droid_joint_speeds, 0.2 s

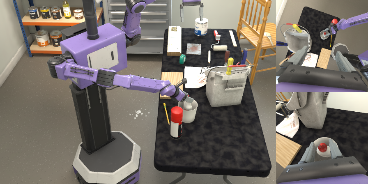R joints 95 -22 56 54 -35 -19 156, 496 319 900, 16 74 -65, 98 -21 0, 46. L joints 156 -15 -81 95 99 -132 118, 351 467 1295, 35 -25 -90, -61 -79 -1, 94. Torso joints 750. Camera 1484 -793 2139, -62 47 -63, 63 78 -4

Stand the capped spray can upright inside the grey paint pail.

[0.59, 0.35, -0.02, 0.76, 0.09, 0.19, 0.16, 0.51, 0.00, 0.00, 0.00, 0.00, 0.00, 0.00, 0.00, 0.00, 0.000]
